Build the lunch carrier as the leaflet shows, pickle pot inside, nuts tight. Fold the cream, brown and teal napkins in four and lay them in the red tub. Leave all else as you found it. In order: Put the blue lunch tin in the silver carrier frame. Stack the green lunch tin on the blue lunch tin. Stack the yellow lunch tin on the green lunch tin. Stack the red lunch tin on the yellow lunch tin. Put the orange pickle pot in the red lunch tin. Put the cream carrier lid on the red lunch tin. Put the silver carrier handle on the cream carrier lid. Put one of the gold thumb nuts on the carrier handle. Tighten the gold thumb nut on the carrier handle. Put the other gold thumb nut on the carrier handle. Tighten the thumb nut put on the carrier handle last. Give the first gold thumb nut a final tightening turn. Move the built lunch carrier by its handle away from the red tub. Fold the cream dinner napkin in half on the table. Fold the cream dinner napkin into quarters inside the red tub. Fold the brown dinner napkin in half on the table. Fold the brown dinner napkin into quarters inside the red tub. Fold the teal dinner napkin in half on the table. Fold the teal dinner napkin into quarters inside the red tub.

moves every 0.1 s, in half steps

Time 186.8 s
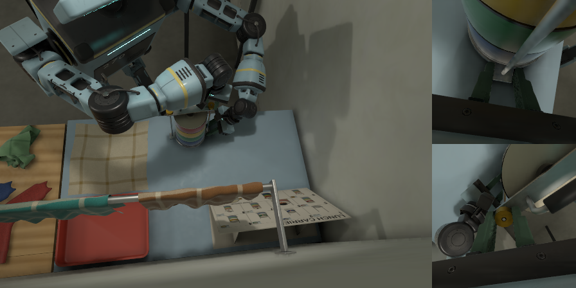C568 R520719373501600499406501535023e452660336 L519772373437577489482500598027e557702452

R500504500502610501500
R502504501502610501500
R500504503503608500500
R500504503503608500500
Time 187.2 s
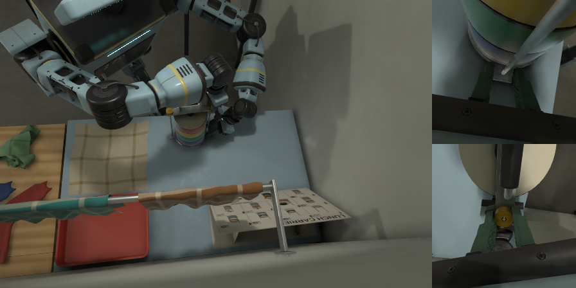C568 R520719373501600499462501593023e452656338 L519772373437577489482500598027e557703452

R500504503502608501500
R500504503502610501500
R500504503503610500500e498476512
R500504503504608501500
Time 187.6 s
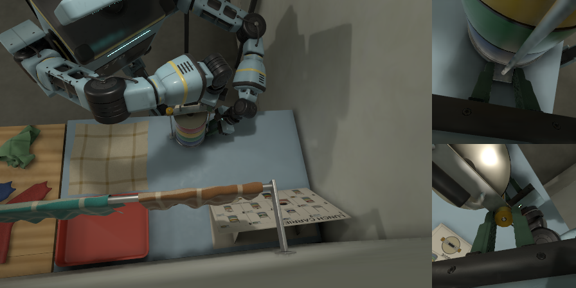C568 R520719373501600499542501591023e451651340 L519772373437577489482500598027e557703452

R500504503504608501500
R500504503502608501500
R500504503502610501500
R500504503503610500500
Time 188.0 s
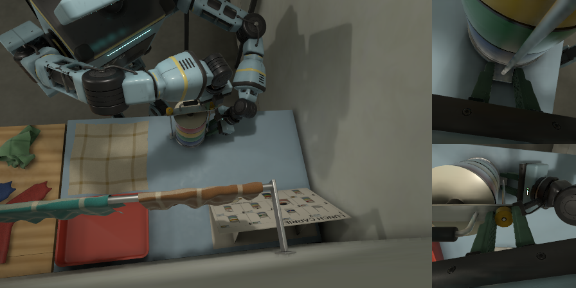C568 R520719373500600499595500531023e451647342 L519772373437577489482500598027e557703452

R500504503502608501500
R500504503502608501500
R500504503503606500500e498472524
R500504503503600500500e499478520
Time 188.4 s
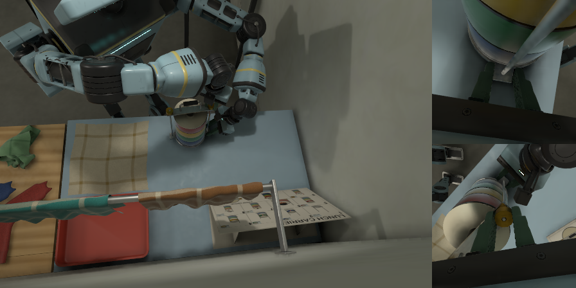C568 R520719373500600499592499461023e451641347 L519772373437577489482500598027e557703452

R500504503502564501500
R500502503502524501500
hold
hold
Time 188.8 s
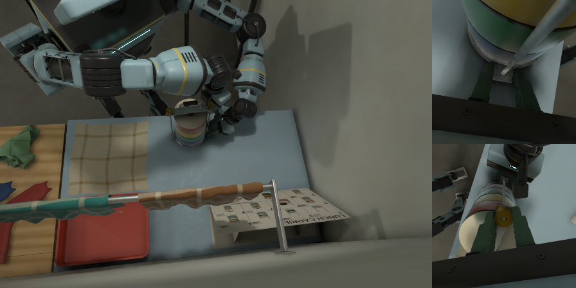C568 R520719373500600499570499428023e451640348 L519772373437577489482500598027e557703452

R500502503503498500510
R500502503503498500509
R502502501500500500500
hold
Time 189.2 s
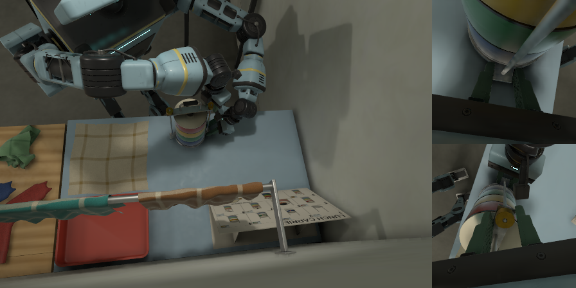C568 R520720373500600500570500429032e451640348 L519772373437577489482500598027e557703452

R500500500500480500500
R498500499500436500500
R498500499500404500500
R500500500498396499500
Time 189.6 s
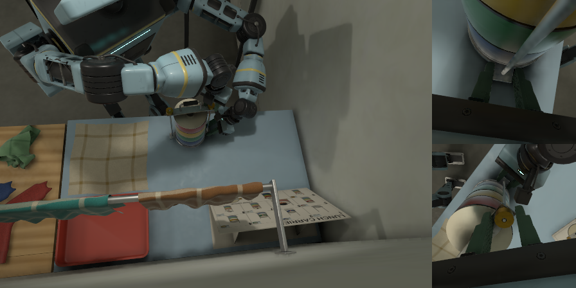C568 R520720373500600500593500463032e451643345 L519772373437577489482500598027e557703452

R500500500498394499500
R500500500500394500500
R500500500500394500500
R500500500498392499500
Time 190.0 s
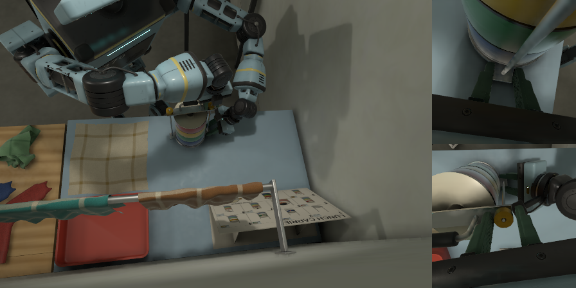C568 R520720373500600500591500541032e451649341 L519772373437577489482500598027e557703452

R500500500498394499500
R500500500498394499500
R500500500500394500500
R499502502500394500500
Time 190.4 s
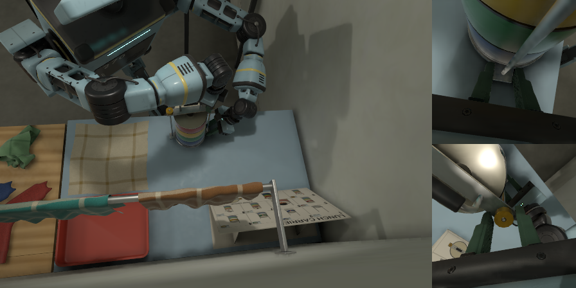C568 R520719373500600499534501594032e452654338 L519772373437577489482500598027e557703452

R500500500501392498500e501514493
R500500500498392499500
R500500500498394499500
R500500500500394500500
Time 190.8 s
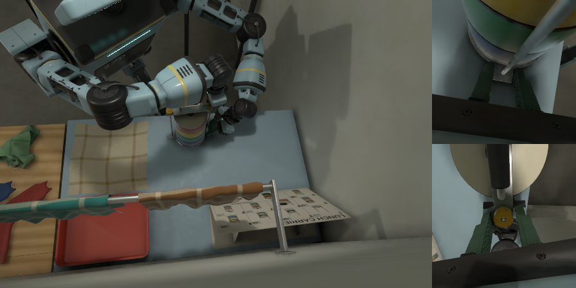C568 R520720373500600499455501589032e452657337 L519772373437577489482500598027e557703452

R500500500500394500500
R500500500500394497500
R500502500498394499500e502512497
R500500500500394500500
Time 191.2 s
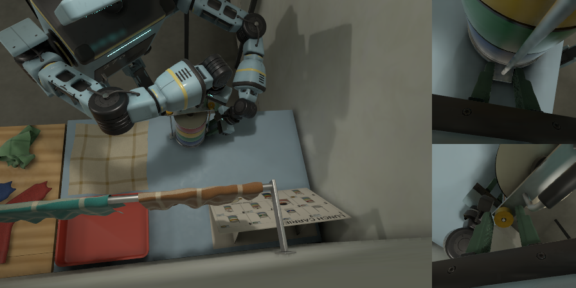C568 R520720373500600499405501530032e452661336 L519772373437577489482500598027e557703452

R500500500500394500500
R500502500498394499500
R500500500498394499500
R500500500500392500500e503508500
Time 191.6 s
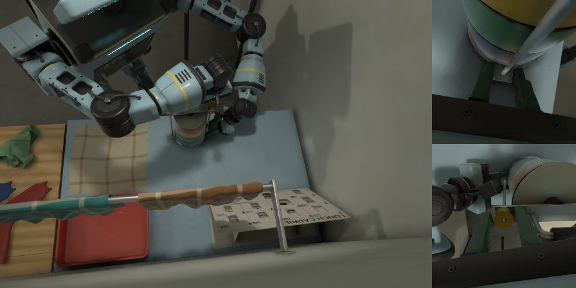C568 R520720373500600499412500452032e453664335 L519772373437577488482500598027e557702452

R500500500500392500500
R500500500498394499500
R500500500498414499500
R500500500500456500500
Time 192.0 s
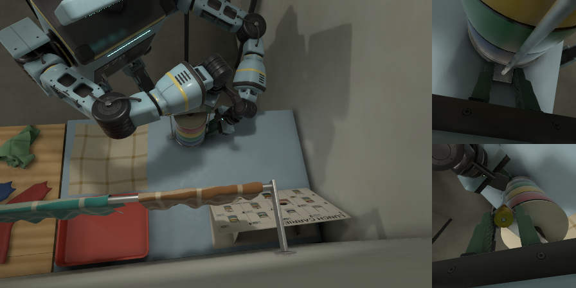C568 R520720373500600499468500405032e453666335 L519772373437577488482500598027e557703452

R500500500500488500500
hold
hold
R500500500500500500480
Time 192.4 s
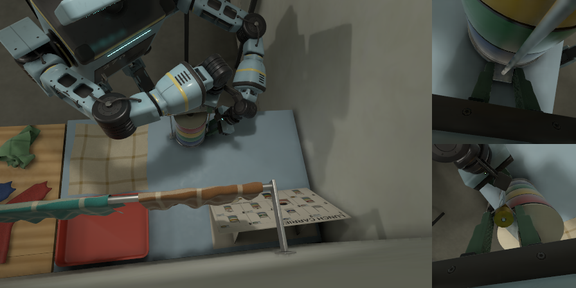C568 R520720373500600499474500404032e453667335 L519772373437577488482500598027e557703452

hold
hold
hold
R500500500500506500500
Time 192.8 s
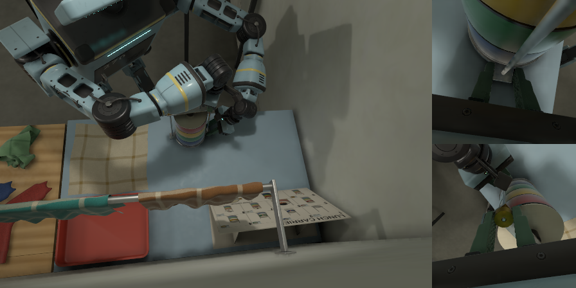C568 R520720373500600500474500403025e453667335 L519772373437577488482500598027e557703452

R500500500500540500500
R500500500502582501500
R500500500502602501500e499482502
R500500500502606501500
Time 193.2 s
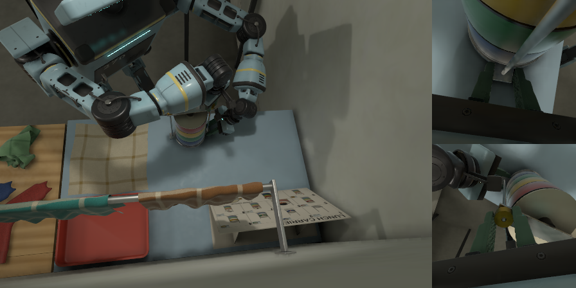C568 R520720373500600500430500429025e453665335 L519772373437577488482500598027e557703452

R500500500500606500500
R500500500502606501500
R500500500502608501500
R500500500500606500500
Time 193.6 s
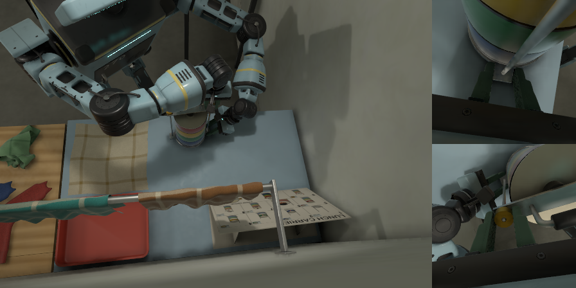C568 R520720373500600500400500501025e452662335 L519772373437577488482500598027e557703452

R500500500499606502500
R500498500502606501500
R500498500502608501500
R500498500502608501500
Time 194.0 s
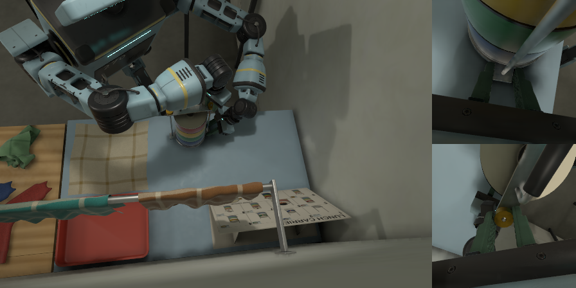C568 R520720373500600500432501573025e452659336 L519772373437577488482500598027e557703452

R500498500502606501500e499480507
R499498502502606501500
R499498502502606501500
R499498502502606501500
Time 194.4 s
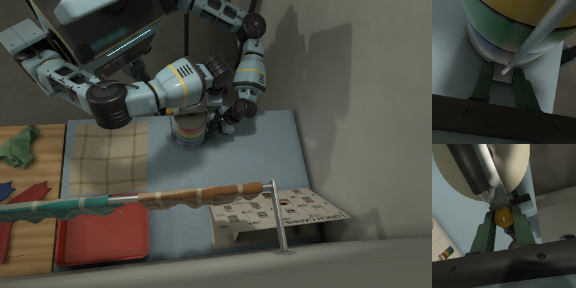C568 R520720373501600499505501600025e452655338 L519772373437577488482500598027e557703452

R499498502502606501500e500476513
R499498502502606501500
R500498503502606501500
R500498503502608501500
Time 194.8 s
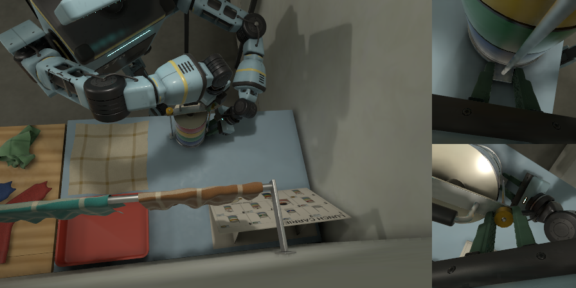C568 R520720373500600499575500566025e451651340 L519772373437577489482500598027e557703452

R500498503502608501500
R500498503502606501500
R500498503502606501500
R500498503502606501500
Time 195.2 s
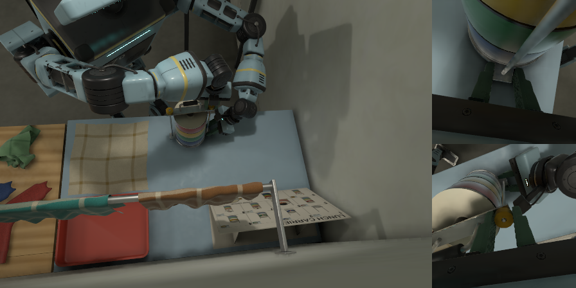C568 R520720373500600500600500491024e451646343 L519772373437577489482500598027e557703452

R500500500502608501500
R500500500502602501500e498472524
R500500500502566501500
R499500502500524500500
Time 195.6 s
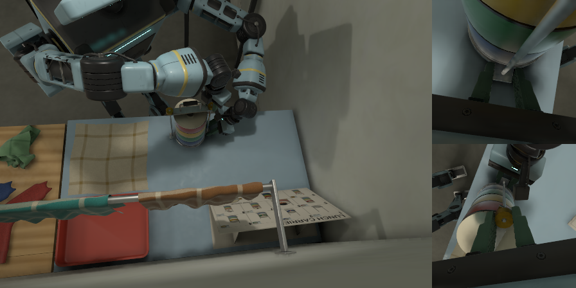C568 R520720373501600500572499430023e451641347 L519772373437577489482500598027e557703452

hold
hold
R499500502500500500510
R499500502500500500509
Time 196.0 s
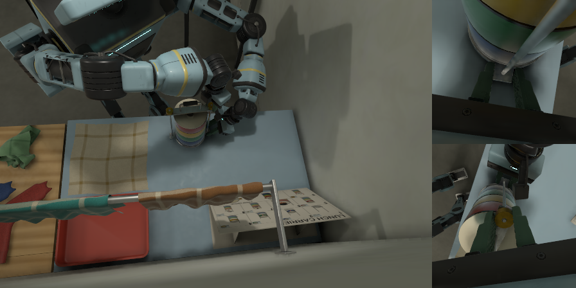C568 R520720373500600500570499429031e451641347 L519772373437577489482500598027e557703452

hold
hold
R501500498500494500500
R501500498500460500500
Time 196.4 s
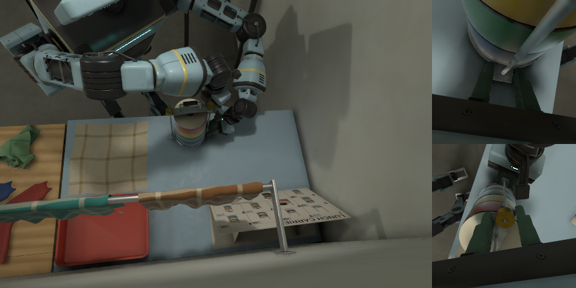C568 R520720373501600500571499430032e451641347 L519772373437577489482500598027e557703452

R500500500500418500500
R500500500500398500500
R500500500498394499500
R500500500498394499500
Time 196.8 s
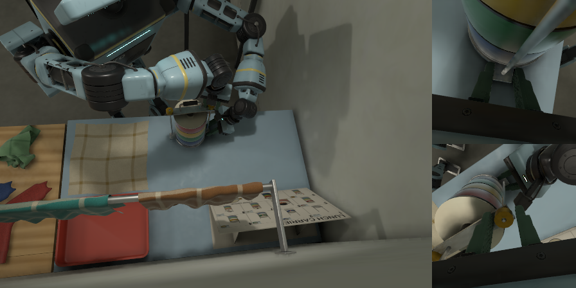C568 R520720373500600500600500492032e451646343 L519772373437577489482500598027e557703452

R500500500498394499500
R500500500498394499500
R498500499500394500500
R500500500500394500500
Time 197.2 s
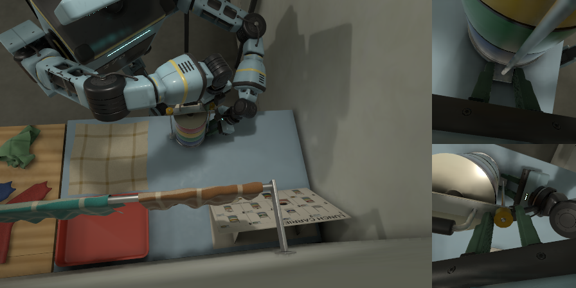C568 R520720373500600500575500566032e451652339 L519772373437577489482500598027e557703452

R500500500498394499500e501514493
R499500502498394499500
R500498500498392499500
R500500500500394500500
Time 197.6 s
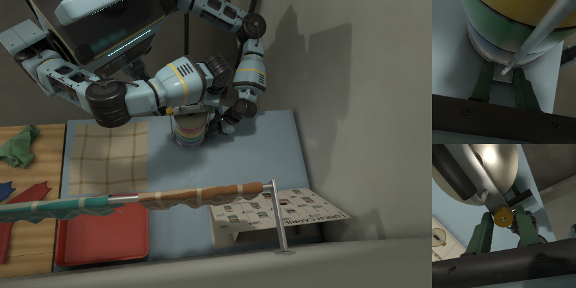C568 R520719373500600499504501600032e452655338 L519772373437577489482500598027e557703452

R500502500500394500500
R500500500498394499500
R500500500498392499500e501512496
R500500500500392500500
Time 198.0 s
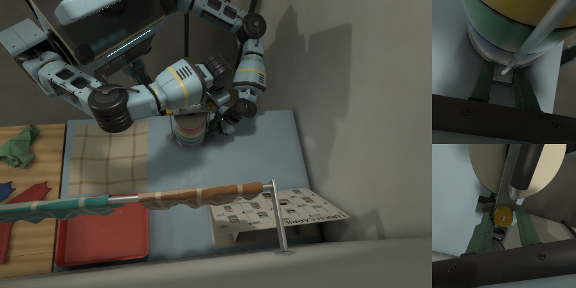C568 R520719373500600499438501579032e452659336 L519772373437577489482500598027e557703452

R500500500500394500500
R500500500501394498500
R500502500500394500500e500510497
R500500500498394499500
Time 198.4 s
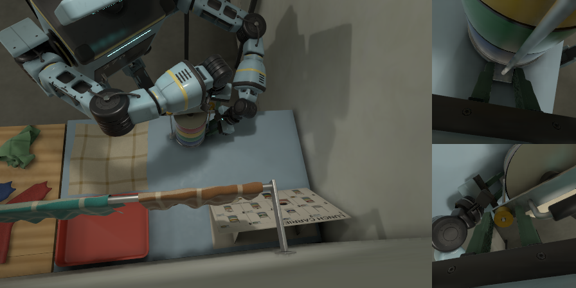C568 R520720373500600500400500500032e453663335 L519772373437577489482500598027e557703452

R500500500498394499500
R500500500500394500500
R500500500500394500500
R500500500498394499500
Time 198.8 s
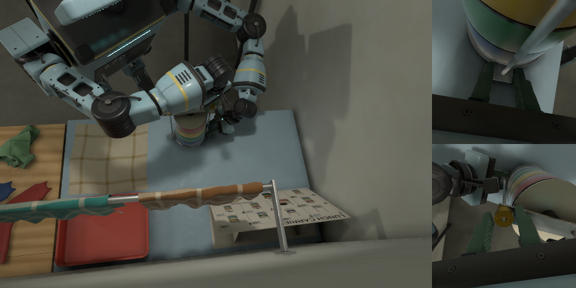C568 R520720373500600500430500428032e453665335 L519772373437577488482500598027e557703452

R500500500498398499500e498502499
R500500500500434500500
R500500500500474500500
hold
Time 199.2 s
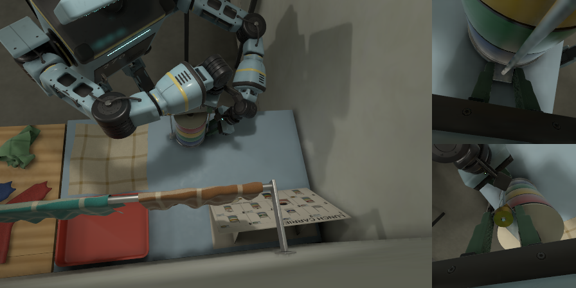C568 R520720373500600500474500403032e453666335 L519772373437577488482500598027e557703452

hold
R500500500500502500480
hold
hold
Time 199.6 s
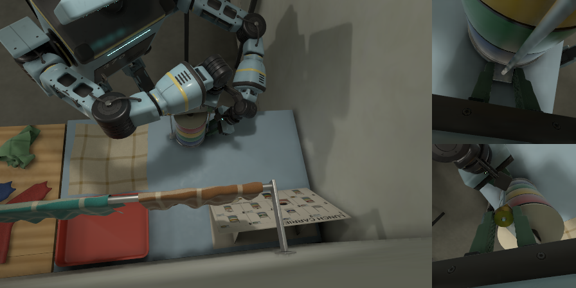C568 R520720373500600500474500404025e453666335 L519772373437577488482500598027e557703452

R500500500
R500500500500504500500
R500500500500540500500
R500500500500582500500
